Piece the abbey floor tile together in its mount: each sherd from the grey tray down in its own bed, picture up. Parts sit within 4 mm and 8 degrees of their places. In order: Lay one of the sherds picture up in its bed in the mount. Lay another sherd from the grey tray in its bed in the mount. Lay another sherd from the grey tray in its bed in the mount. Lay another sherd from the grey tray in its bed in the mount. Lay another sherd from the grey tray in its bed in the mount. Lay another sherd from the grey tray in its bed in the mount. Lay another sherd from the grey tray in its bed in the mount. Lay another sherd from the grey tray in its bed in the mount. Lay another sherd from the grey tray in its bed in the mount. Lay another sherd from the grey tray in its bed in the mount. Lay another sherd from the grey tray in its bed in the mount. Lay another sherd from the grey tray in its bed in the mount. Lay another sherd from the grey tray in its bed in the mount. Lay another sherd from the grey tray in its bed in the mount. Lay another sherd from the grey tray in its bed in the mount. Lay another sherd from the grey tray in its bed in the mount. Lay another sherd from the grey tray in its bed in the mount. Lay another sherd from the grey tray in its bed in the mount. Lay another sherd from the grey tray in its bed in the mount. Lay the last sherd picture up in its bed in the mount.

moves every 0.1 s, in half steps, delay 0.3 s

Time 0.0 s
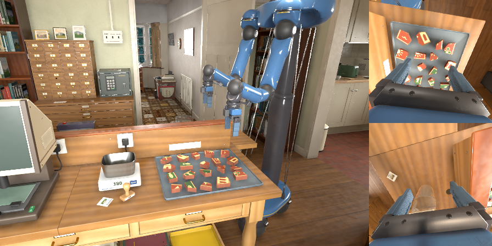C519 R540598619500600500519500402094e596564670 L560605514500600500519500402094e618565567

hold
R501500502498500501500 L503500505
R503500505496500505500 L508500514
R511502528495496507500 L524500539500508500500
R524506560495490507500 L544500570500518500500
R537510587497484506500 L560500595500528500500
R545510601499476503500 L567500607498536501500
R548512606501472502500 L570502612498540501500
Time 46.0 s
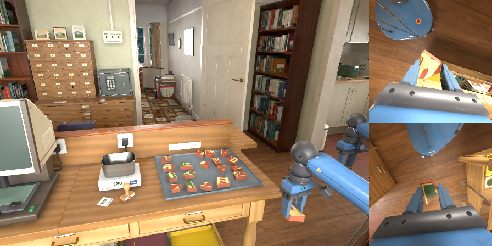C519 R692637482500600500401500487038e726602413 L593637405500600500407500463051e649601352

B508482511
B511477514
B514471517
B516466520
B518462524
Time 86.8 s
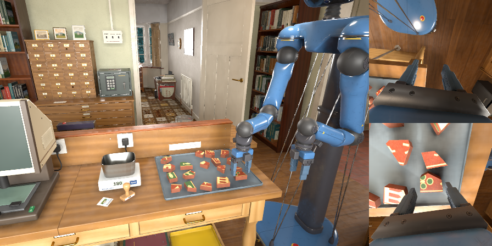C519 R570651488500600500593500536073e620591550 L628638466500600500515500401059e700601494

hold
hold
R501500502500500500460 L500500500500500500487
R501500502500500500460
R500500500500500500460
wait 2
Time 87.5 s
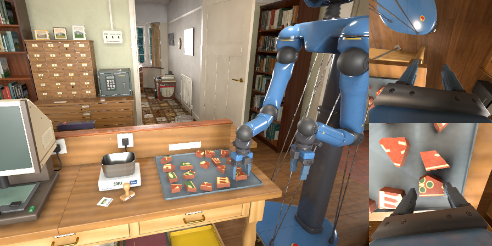C519 R570654489500600500593500536073e620591550 L628638466500600500515500401059e700601494

R500498500500498500460
R500498500500498500490
R500498500500500500490
R502498499500500500490
R502490499
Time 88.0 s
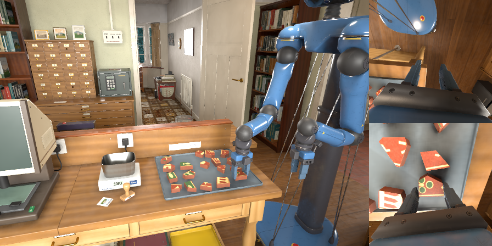C519 R570654488500600500593500537060e620591550 L628638466500600500515500401046e700601494

R501476502
R500446504500502500500
R504418511500508500500
R516414537498528501500
R527426565497550502500
R531448579491564505500
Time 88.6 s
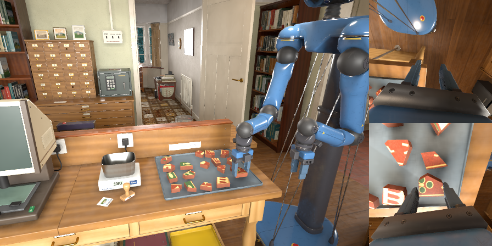C519 R570648489500600500593500537060e620591551 L628638466500600500515500401046e700601494

R531468584488570507500 L499498503
R533484587489574504500 L492498507
R531492588489576501500 L478500514499500503500
R532498590492576498500 L449502531500496504500
R534502593493576495500 L420502549500492504500
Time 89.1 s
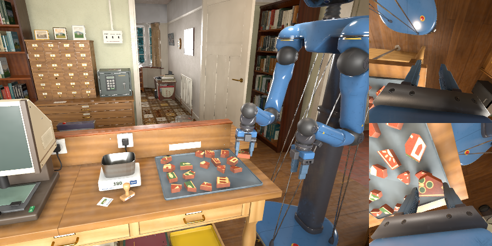C519 R576631505495600494599505491060e629600565 L628638466500600500515500401046e700601494

R532506594493578495500 L400502563500490504500
R530508595494578494500 L390502570502488503500
R530510595496576493500 L387500572503488501500
R531510593497576495500 L387500572503488501500
R531510593499576494500 L389502571502488499500
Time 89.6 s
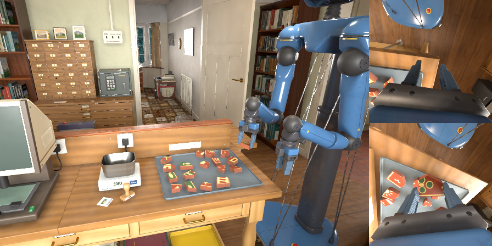C519 R585630530490599490568500427060e645605584 L612638476497600499520500402046e689604485

R530512595500576491500 L392504570502488499500
R529512596500576491500 L399510566501490497500
R528512595501576493500 L413516558500492496500
R529512596502574492500 L443520537
R528510599504568491500 L470520517
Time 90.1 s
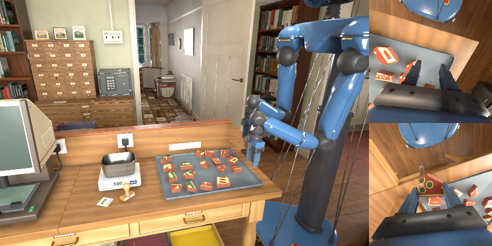C519 R594633556491599494502494400060e663605596 L582639496498600500531500405046e658605486

R526508591502548492500 L489514504
R521508575503526494500 L497506499
R513506548504510495500
R505504525503502496500
hold
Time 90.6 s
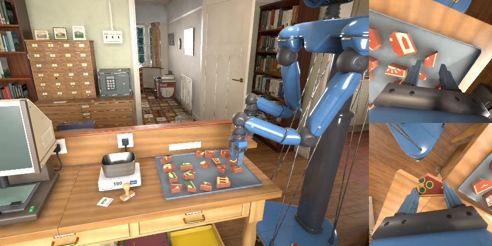C519 R602636582497600498442497419060e679601593 L568644505500600499535499406046e645601490

R499500503
R500498500
hold
hold
hold
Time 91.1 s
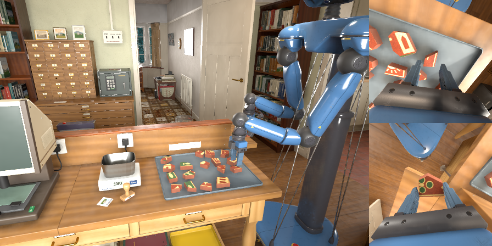C519 R604638589500600500438500422060e681601589 L568644505500600499535500406046e645601489

L501516502
L502532503
L503538501
L500536500
L500528500
L500518500
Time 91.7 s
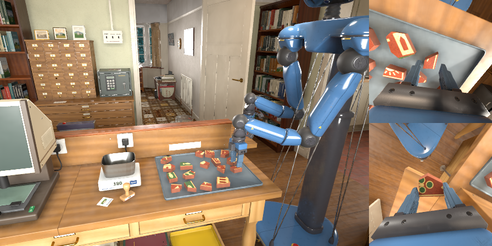C519 R603637589500600500438500422060e680601589 L568648505500600499535500406046e645601489

L500508500
hold
hold
L500500500500502500460
L500500500500502500460
